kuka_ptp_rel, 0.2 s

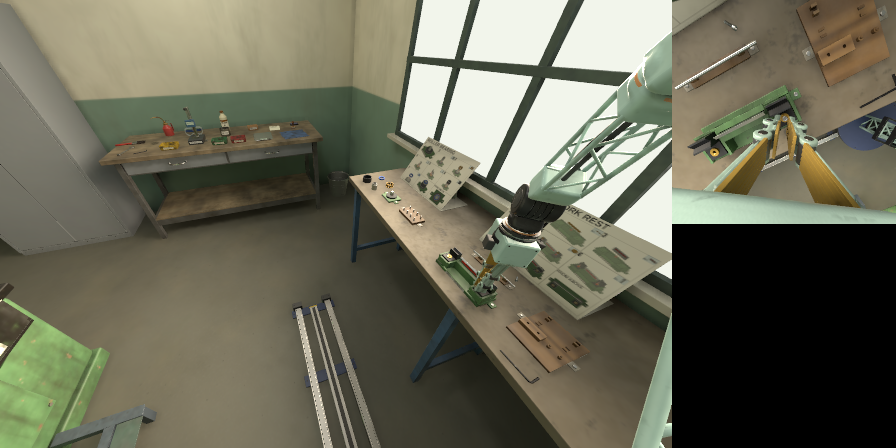R joints -4 37 115 1 28 80, 714 46 78, 0 1 -100, -97 -22 0, 12. Torso joints 147. Base. Camera 55 252 728, 68 38 -63, 49 -87 0

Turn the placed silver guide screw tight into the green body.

PTP_REL {A1 0.25, A2 -0.21, A3 0.55, A4 0.31, A5 -0.38, A6 -18.60}
GRIP(23.7)
